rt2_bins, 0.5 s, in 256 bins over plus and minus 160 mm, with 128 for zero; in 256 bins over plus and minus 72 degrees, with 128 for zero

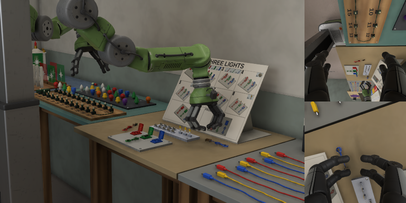R 448 -353 56, -4 -21 -98, -94 35 -3, 22, tips 18 -19 130, 18 19 131, -18 19 130, -18 -19 130. L 401 260 201, -6 -37 -93, 99 -14 0, 126, tips 18 74 147, 18 -74 147, -18 -74 147, -18 74 147. Base. Camera -715 -1334 489, 66 72 -21, 73 -68 0

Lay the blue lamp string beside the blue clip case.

0 158 95 111 128 128 156 210 128 128 128 128 128 128 128 128 128 128 128 128 128 128 128 128 128 128 0 128 128 128 128 128 128 128 128 128 128 128 128 128 128 128
